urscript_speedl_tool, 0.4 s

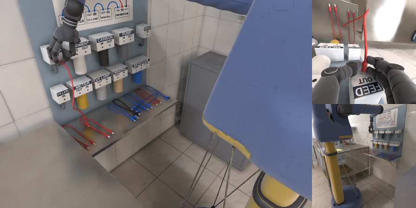R -446 429 949, -39 91 -10, -57 -33 -75, 7, tips 0 -15 176, 15 12 178, -15 15 178. Base. Camera 1644, 3 57 82, 100 -4 0

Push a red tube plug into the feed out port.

speedl(in_tool([-0.006, -0.001, 0.002, 0.00, 0.00, 0.00]), a=5)
rq_move(238)
set_thumb([0.000, -0.046, 0.016])
set_index([0.000, 0.043, 0.011])
set_middle([0.000, 0.038, 0.011])
set_base([0.000, 0.000, 0.000])
